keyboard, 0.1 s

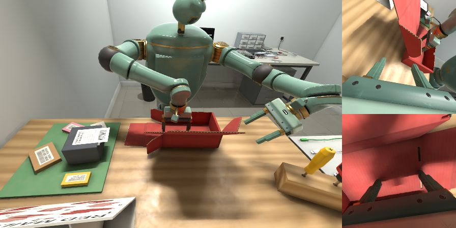R 48 483 530, 0 100 -1, -100 0 -5, 99. L 307 349 399, -72 69 1, -22 -25 94, 70. Base. Camera 498, 3 59 81, 100 -5 0

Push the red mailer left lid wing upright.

-
